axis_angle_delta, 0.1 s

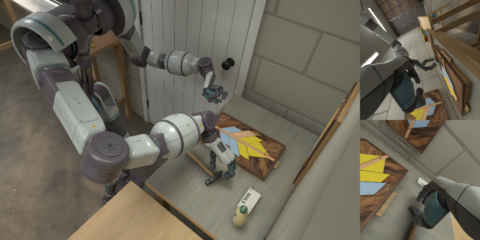R 697 -86 910, 0 -11 -99, 96 -28 3, 42, tips 21 26 153, 33 89 154, 9 89 154. L 583 258 996, 94 -32 -13, 30 94 -15, 6, tips 24 -39 133, 26 -77 135, 9 -54 92. Base. Camera 787 -750 1897, -27 63 -73, 90 43 3

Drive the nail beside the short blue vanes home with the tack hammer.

right position: -0.2 -0.3 -1.2; rotation: -0.32 0.12 -0.94 6.1; gripper: 4.3; thumb: -0.1 -0.1 0.0; index: 0.0 0.0 0.0; middle: 0.0 0.0 0.0
left position: 0.0 0.0 0.0; thumb: 0.0 0.0 0.0; index: 0.0 0.0 0.0; middle: 0.0 0.0 0.0
base: 0.0 0.0 0.0
